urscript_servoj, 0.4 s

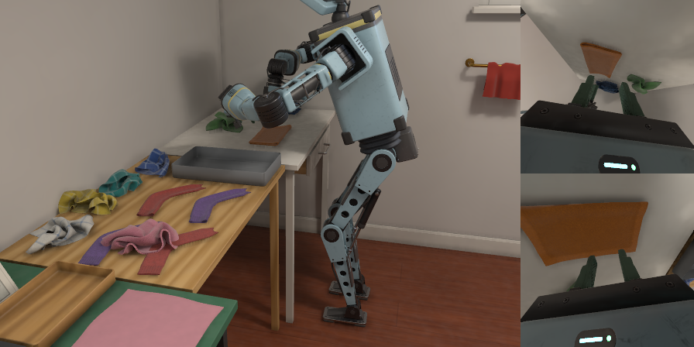R joints 94 42 -91 122 69 -74 68, 406 -112 902, 12 21 -97, -24 95 18, 40. L joints 71 54 -65 107 108 -57 -53, 438 131 927, -5 -77 -64, 100 -2 -6, 46. Torso joints 460. Base. Camera -235 2115 1489, 28 -89 -36, -96 -29 -2
servoj([1.6493, 0.7369, -1.5824, 2.1357, 1.2094, -1.2855, 1.1892]) # right
rq_move(163) # right
servoj([1.2462, 0.9349, -1.1331, 1.8708, 1.8837, -0.9868, -0.9330]) # left
rq_move(147) # left
set_torso([0.460])
set_base([0.000, 0.000, 0.0000])

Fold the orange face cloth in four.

servoj([1.6266, 0.6043, -1.6057, 2.1286, 1.1240, -1.3467, 1.5058]) # right
servoj([1.1892, 1.0029, -1.0894, 1.9122, 1.9440, -0.9446, -1.0281]) # left
rq_move(140) # left
set_base([0.000, 0.000, 0.0003])
